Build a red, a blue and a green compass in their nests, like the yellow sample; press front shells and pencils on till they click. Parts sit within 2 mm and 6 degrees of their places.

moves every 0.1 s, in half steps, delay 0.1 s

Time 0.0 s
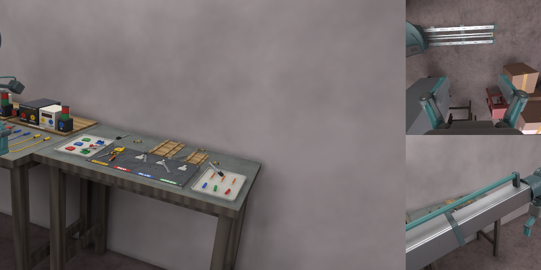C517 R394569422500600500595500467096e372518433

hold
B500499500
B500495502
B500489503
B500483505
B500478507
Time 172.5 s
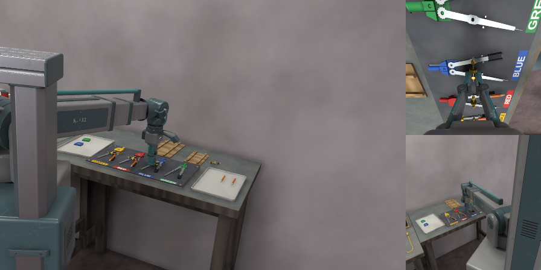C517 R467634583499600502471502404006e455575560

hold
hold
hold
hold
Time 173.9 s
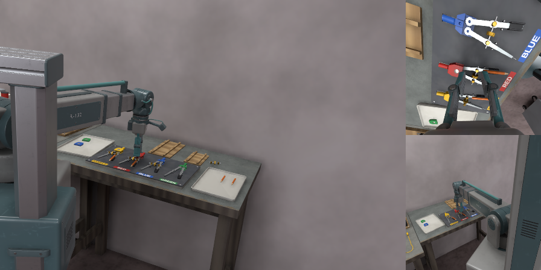C517 R448628591499600501506501400040e441570566

R370500559498430501500
R372500558498430501500
R370500559500432500500
R370500559500432500500
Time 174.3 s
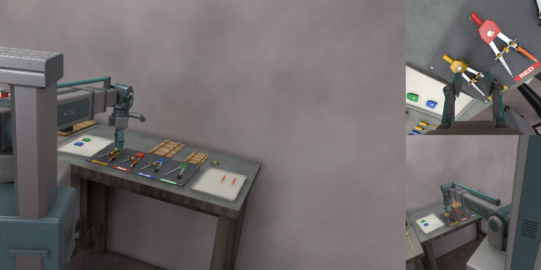C517 R426628601500600500545500411046e423570576

R372500558501432502500
R372500558500430500500
R372502558500432500500
R374502557500432500500
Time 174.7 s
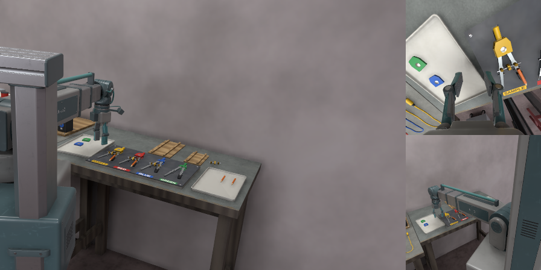C517 R404628611500600500577500436046e404570585

R381506555500436500500
R401518545501446502500
R423530535501458502500
R452534521501474502500
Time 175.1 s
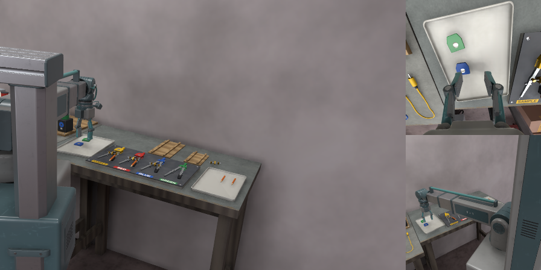C517 R385630620501600500595499467046e387571595

R475532512
R490522503
R498514501
R500506500500500500500
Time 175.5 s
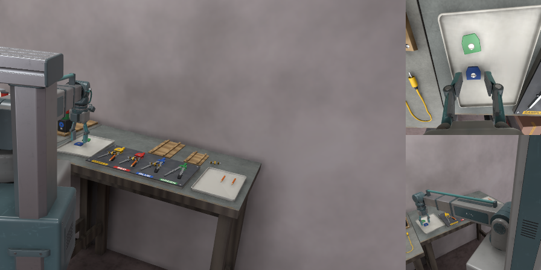C517 R380635622500600500597500475046e382575597

hold
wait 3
R500506500
R499514498
R501518497500498500500
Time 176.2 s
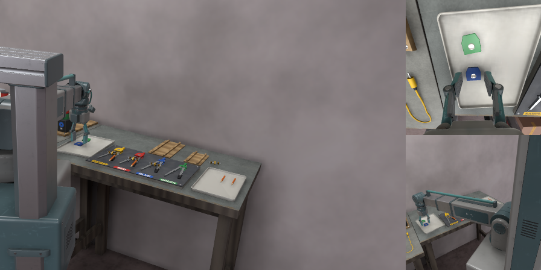C517 R380635622500600500597500475046e382576597

R501516497
hold
R500506500
hold
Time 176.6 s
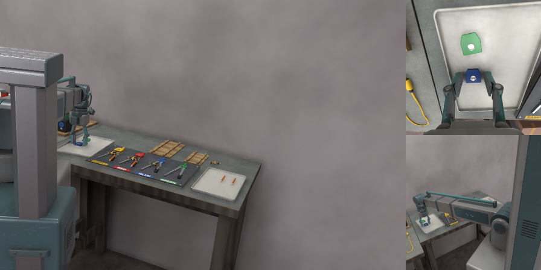C517 R380638622500600500597500476046e382578597

R500500500500500500480
hold
hold
R500500500
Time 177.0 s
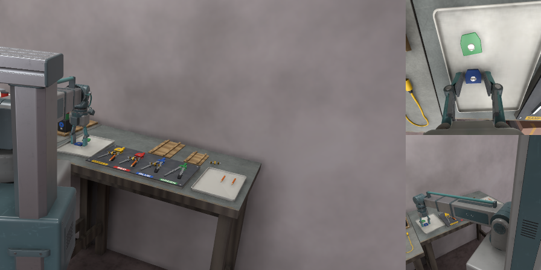C517 R380638622500600500597500476041e382579597

hold
hold
hold
R500502500500500500490
hold
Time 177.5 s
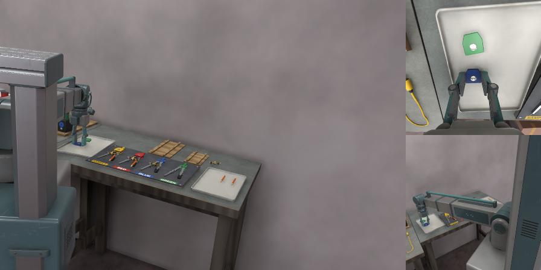C517 R380638622500600500597500476033e382579597

hold
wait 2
R500494500
R502486499
R510464497
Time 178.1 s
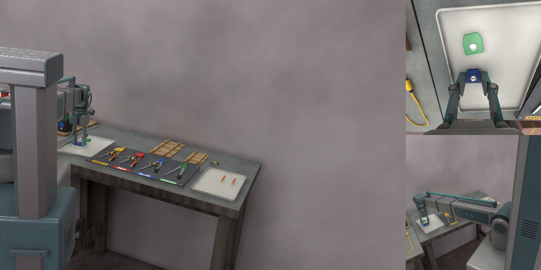C517 R380638622500600500597500476033e382578597

R526448492500502500500
R559446482
R591456473
R615474463500502500500
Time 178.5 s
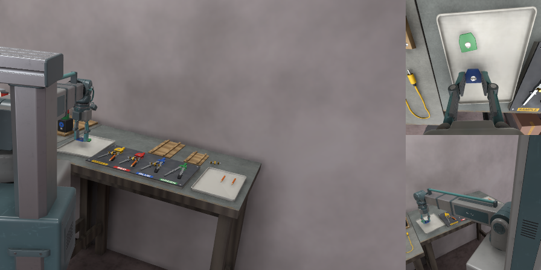C517 R384631621500600500597500476033e385572596

R626488462500504500500
R628496461
R628500461499504498500
R629500460499504498500
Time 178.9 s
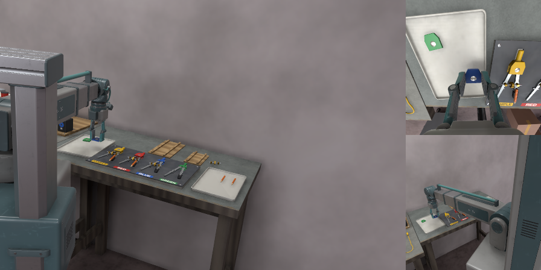C517 R405627615499600500597501474033e403569589

R629500460499504498500
R629500460500504500500
R628500461
R628500461499504498500
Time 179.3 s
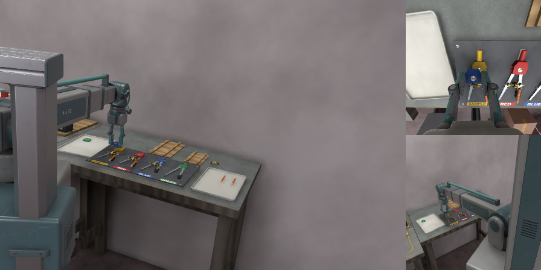C517 R427627608500600500596500472033e421569583

R629500460499504498500
R629500460
R628500461500504500500
R623500461
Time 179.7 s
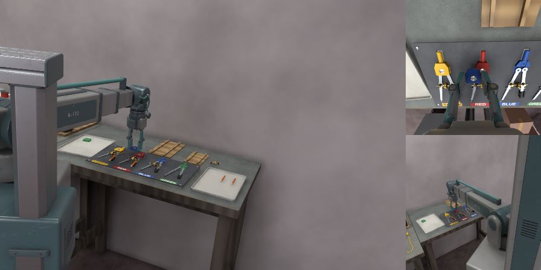C517 R449627601500600500595500470033e440569578

R616502465
R600508470499502498500
R578516476
R549522485
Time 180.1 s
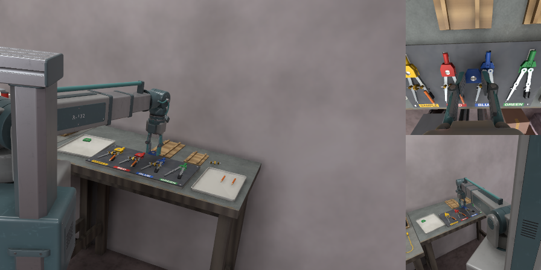C517 R469628595499600500595501468033e457570573

R526524492
R510520497
R502514499
hold
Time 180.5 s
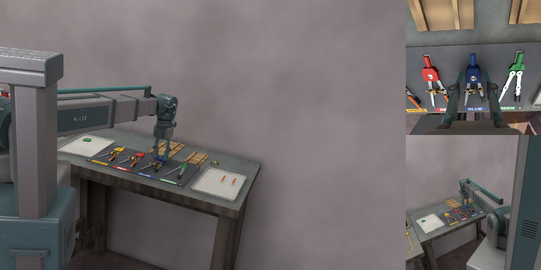C517 R475632593500600500595500468033e462573572

hold
hold
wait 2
R500502500500502500500
R501506502498502501500
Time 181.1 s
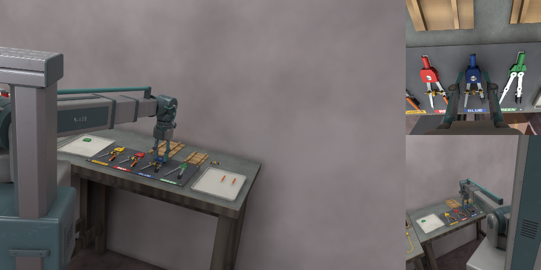C517 R475632593500600500595500468033e462574572

R501508502
R501508502
R500508500
hold
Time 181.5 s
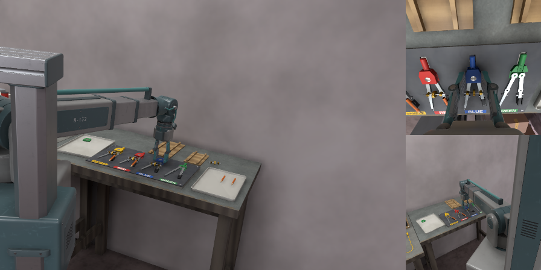C517 R475634593499600499594500467033e463575572

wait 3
R500508500
R500512500
R500516500
R500520500
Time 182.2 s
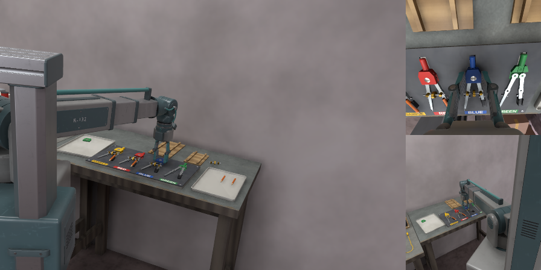C517 R475634593500600499594500467033e463575572

R500522500
hold
R500522500
hold
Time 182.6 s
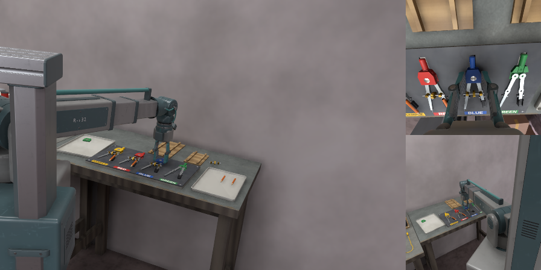C517 R475634593500600499594500467033e463575572

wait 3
R500514500
R500508500
R500504500
R500500500
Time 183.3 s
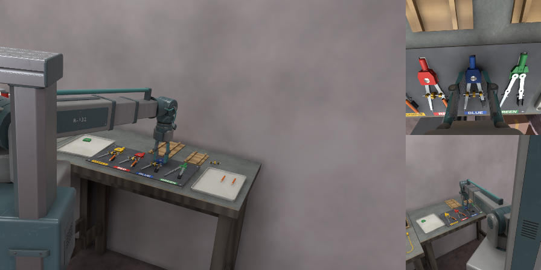C517 R475634593500600499594500467033e463575572

hold
R500500500500500500510
R500500500500500500508
hold
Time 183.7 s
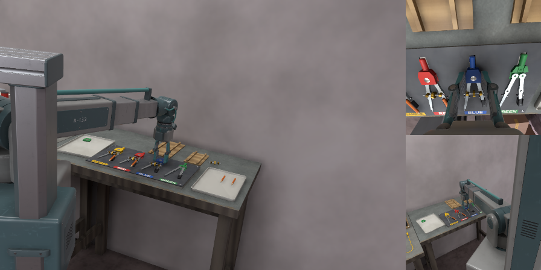C517 R475634593500600499594500467034e463575572

hold
hold
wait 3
R500492500
R504484500
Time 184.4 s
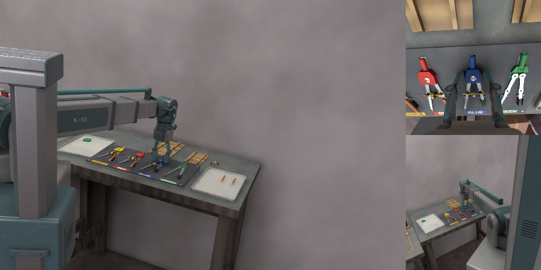C517 R475634593500600499594500467041e463575572

R522472494
R546468487500500500474
R579474477
R606486471
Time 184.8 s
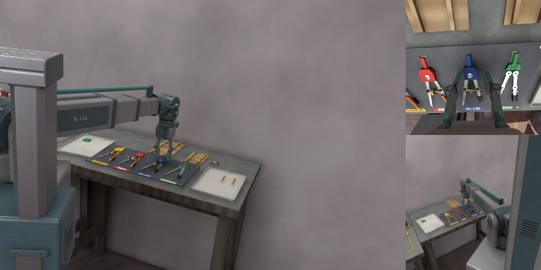C517 R478630592500600499594500467041e465572572

R625496465
R631500463
R632500461
R630500462
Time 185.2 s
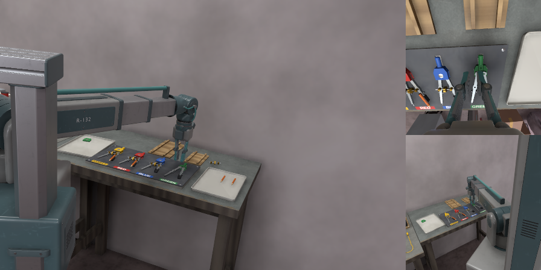C517 R498628587499600499594501467015e482570568

R631500463501500497500
R631500463
R627502464
R619504466
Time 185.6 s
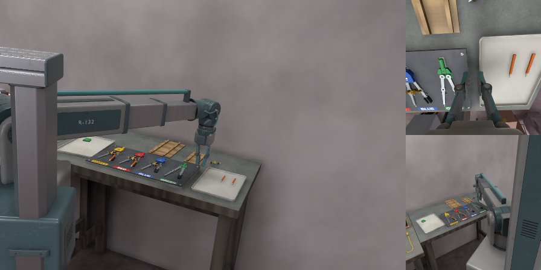C517 R520628581500600500595500467015e502570563

R601516471
R578526478500498500500
R549532485
R524530493
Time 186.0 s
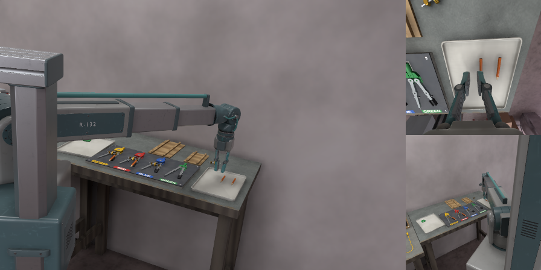C517 R538631575500600500595500467015e519572560

R510522497
hold
hold
R500502500
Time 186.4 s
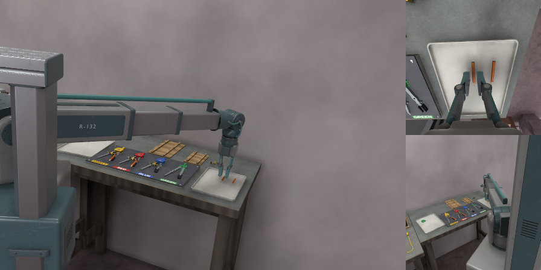C517 R541635574500600500595500468015e522576559

hold
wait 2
R500506500
R501514502
R501518502
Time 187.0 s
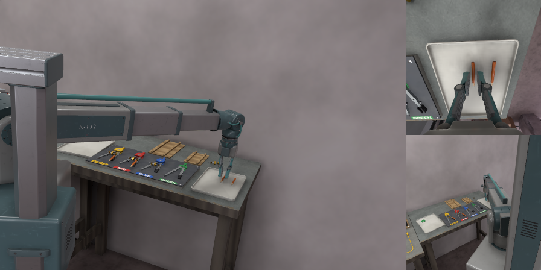C517 R541635574500600500595500468015e522576559

R501516502
hold
hold
hold
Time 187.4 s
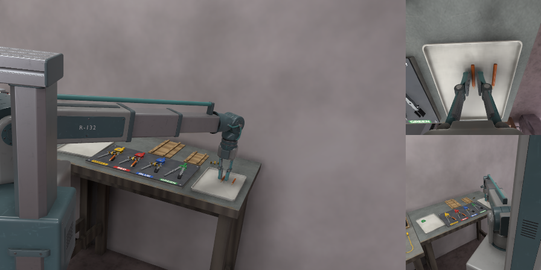C517 R541638575500600500595500468015e522579559

R500500500500502500492
hold
hold
hold
R500500500500500500497
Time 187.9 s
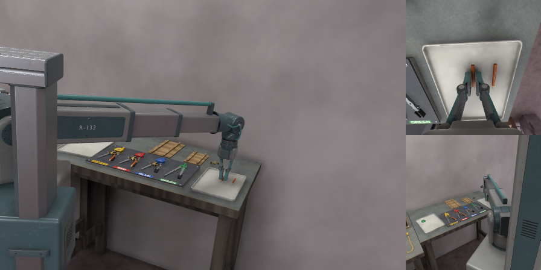C517 R541638575500600500594500467006e522579559

hold
hold
hold
hold
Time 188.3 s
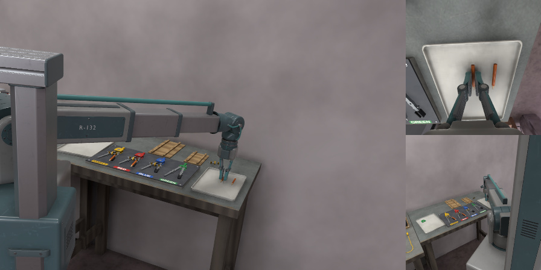C517 R541638575500600500594500467005e522579559

hold
R500494500
R497484499
R486464499500498500500
R468446497
R433446495500494500500
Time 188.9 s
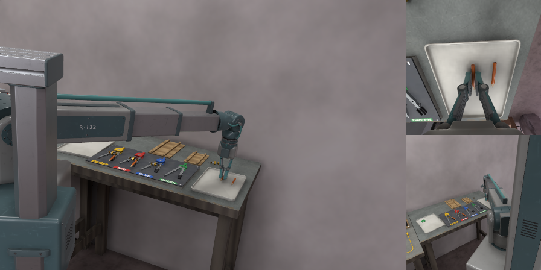C517 R541635575500600500595500467005e522577559

R400460491500492500500
R374478490500490500500
R365490490500488500500
R362498489500488500500
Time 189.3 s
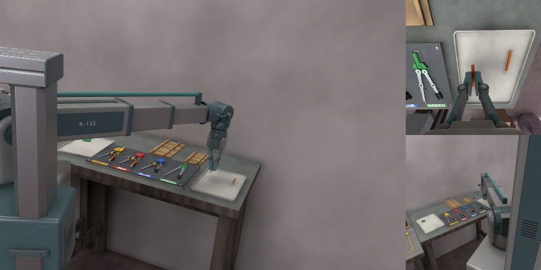C517 R526628574500600500596500471005e508570557

R362500489500488500500
R362500489500490500500
R364500489501490502500
R367500489501490502500
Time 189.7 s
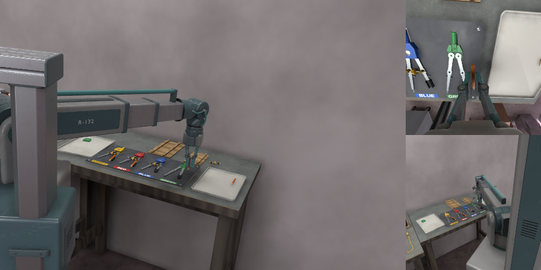C517 R503627572501600500598499478005e486569554

R374502490501490502500
R389506492500490500500
R411512494500492500500
R442518496
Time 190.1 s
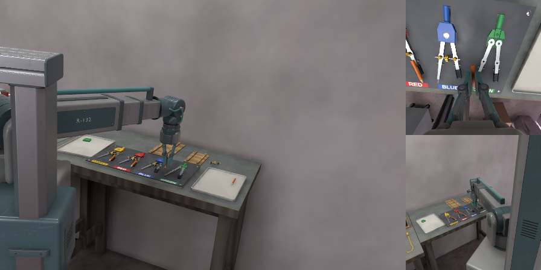C517 R481628570501600500599499484005e466570550

R469522499
R488520500
hold
hold
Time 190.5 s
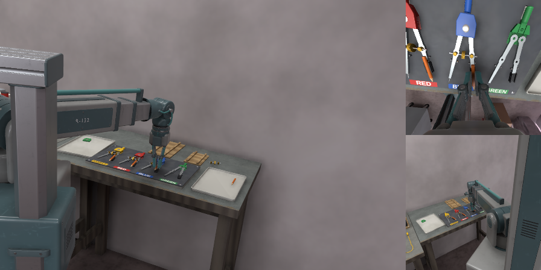C517 R474631570501600500599499486005e459572549

R500502500
hold
hold
hold
R500502500498498501500
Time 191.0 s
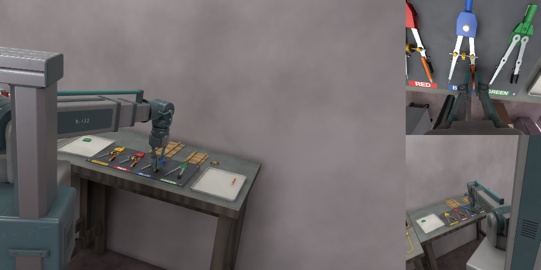C517 R474632570500600500599500486005e459573549

R500504500
R500506500
R499506498
hold
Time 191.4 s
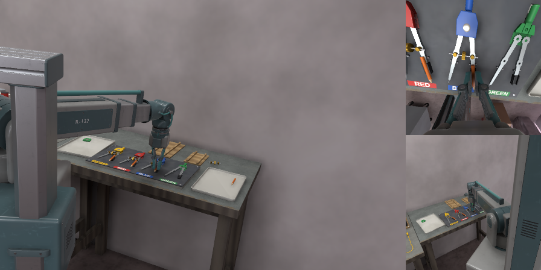C517 R474633570500600499599500487005e459573550

hold
hold
R500500500500500500505
hold
hold
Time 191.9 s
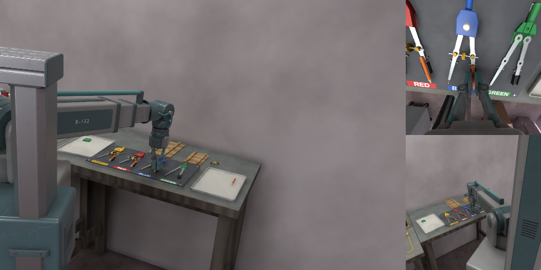C517 R473633569500600499599500487005e459574549

hold
hold
R500498500
R500496500
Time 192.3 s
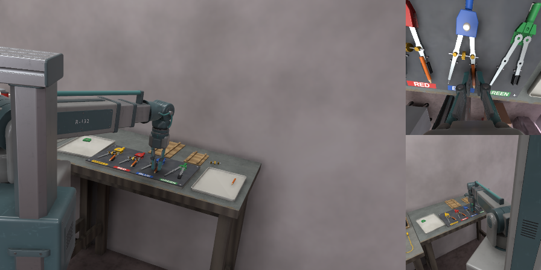C517 R473633569500600499599500487011e459574549

hold
R500498500500500500489
hold
hold
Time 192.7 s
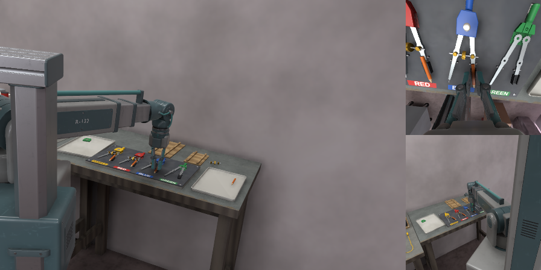C517 R473632569500600499599500487011e459573549

hold
hold
hold
hold
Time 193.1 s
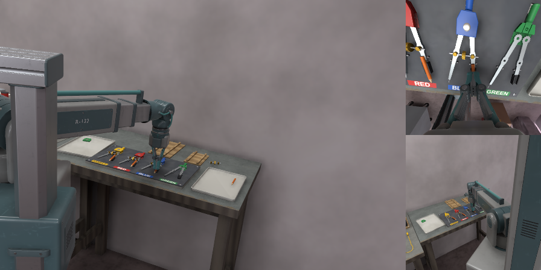C517 R473632569500600499599500487000e459573549

R500504500
R500506500
R500510500
R500514500
R500518500
